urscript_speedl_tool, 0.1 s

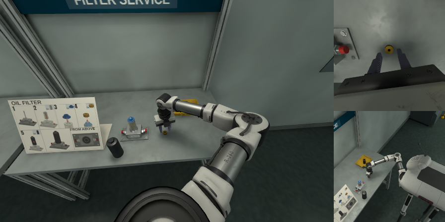R -11 617 467, 1 100 -1, 95 0 30, 42. Base. Head -5 44. Camera 659, 0 70 71, 100 0 0

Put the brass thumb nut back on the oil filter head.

speedl(in_tool([0.011, 0.003, 0.073, 0.00, 0.00, 0.00]), a=5)
rq_move(158)
set_base([0.000, 0.000, 0.00])
set_head([0.00, 0.00])
